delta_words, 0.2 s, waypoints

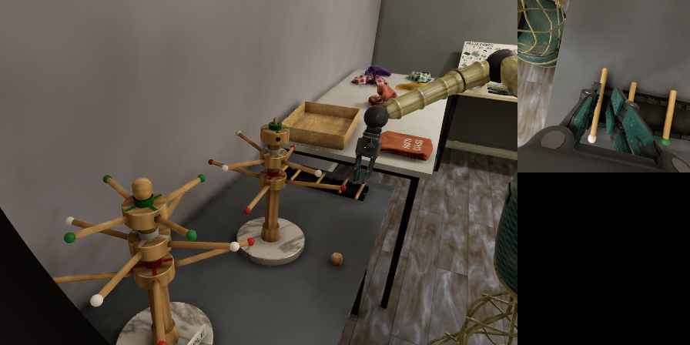R 401 670 1228, -16 95 -26, -85 0 53, 20. Camera 756, 1 47 88, 100 -2 0

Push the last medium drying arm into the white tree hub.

R right 12 down 14 away 17 ccw 4
